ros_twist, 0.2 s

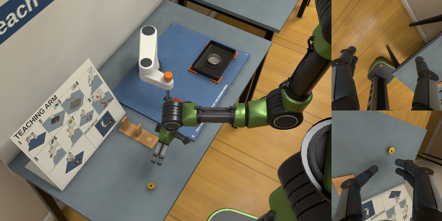R 471 -77 889, 12 50 -86, -6 87 49, 38, tips 0 -28 145, 12 27 146, -12 27 146. L 551 404 958, 14 -3 -99, 51 -85 10, 126, tips 0 75 145, 12 -74 147, -12 -74 147. Base. Camera 248 507 2092, 18 -54 -82, -94 -33 1

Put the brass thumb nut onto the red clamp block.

right_twist: {linear: {x: 0.001, y: 0.078, z: -0.031}, angular: {x: -0.44, y: -0.15, z: 1.01}}
right_gripper: {position: 0.038}
right_thumb: {thumb_x: 0.000, thumb_y: 0.000, thumb_z: 0.000}
right_index: {index_x: 0.000, index_y: 0.000, index_z: 0.000}
right_middle: {middle_x: 0.000, middle_y: 0.000, middle_z: 0.000}
left_twist: {linear: {x: 0.000, y: 0.000, z: 0.000}, angular: {x: 0.00, y: 0.00, z: 0.00}}
left_gripper: {position: 0.126}
left_thumb: {thumb_x: 0.000, thumb_y: 0.000, thumb_z: 0.000}
left_index: {index_x: 0.000, index_y: 0.000, index_z: 0.000}
left_middle: {middle_x: 0.000, middle_y: 0.000, middle_z: 0.000}
cmd_vel: {linear: {x: 0.000, y: 0.000}, angular: {z: 0.00}}
